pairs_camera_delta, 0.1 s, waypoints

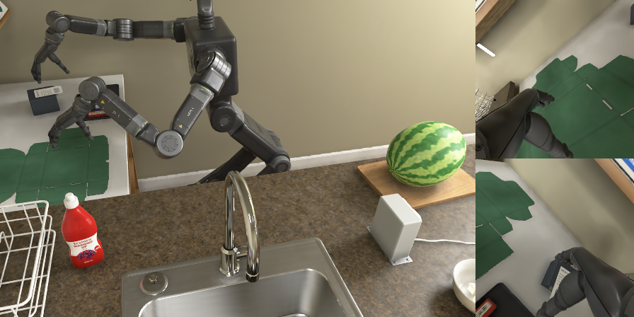R -771 -345 1670, 14 76 64, -88 39 -27, 96, tips 15 -12 123, 21 106 124, 4 106 125, -13 107 122, -28 104 102. L -581 -66 1411, -1 81 59, 97 -13 20, 96, tips 15 12 123, 21 -106 124, 4 -106 125, -13 -107 122, -28 -104 102. Base. Camera 1740, 2 -81 -59

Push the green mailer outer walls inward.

R: position x=-1 y=+3 z=-3 rotation rx=+0.2 ry=-0.4 rz=+0.0 thumb thumb_x=+0 thumb_y=+0 thumb_z=+0 index index_x=+0 index_y=+0 index_z=+0 middle middle_x=+0 middle_y=+0 middle_z=+0 ring ring_x=+0 ring_y=+0 ring_z=+0 little little_x=+0 little_y=+0 little_z=+0 | L: position x=-1 y=+4 z=-2 rotation rx=+0.2 ry=-0.1 rz=+0.1 | base forward=+0 left=+0 turn_left=+0.1
